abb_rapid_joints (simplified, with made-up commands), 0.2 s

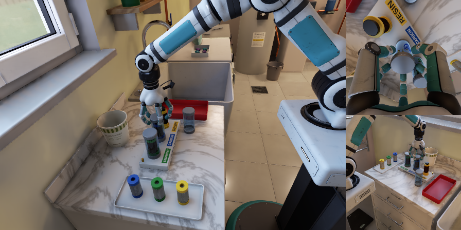R joints 10 36 88 0 56 -90, 650 -99 155, 0 0 -100, 17 99 0, 65, tips 0 -41 146, 39 -13 146, 24 33 146, -24 33 146, -39 -13 146. Torso joints 846. Base. Camera 479 557 650, 12 -80 -59, -99 -9 -8
MoveAbsJ [9.7,36.1,87.7,0.3,56.3,-90.4], v10, fine, tool0;
g_MoveTo 65.3;
Set_thumb [0.0,-40.9,146.3];
Set_index [39.1,-12.6,146.2];
Set_middle [23.8,32.9,146.2];
Set_ring [-23.9,32.7,146.1];
Set_little [-39.0,-12.8,146.5];
Set_torso [846.5];
Set_base [0.0,0.0,0.0];

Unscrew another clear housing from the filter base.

MoveAbsJ [9.8,36.1,87.7,0.3,56.3,-65.0], v10, fine, tool0;
Set_thumb [0.0,-40.8,146.4];
Set_index [38.9,-12.6,146.3];
Set_middle [23.7,32.8,146.3];
Set_ring [-24.2,33.5,146.3];
Set_little [-39.4,-13.1,146.6];
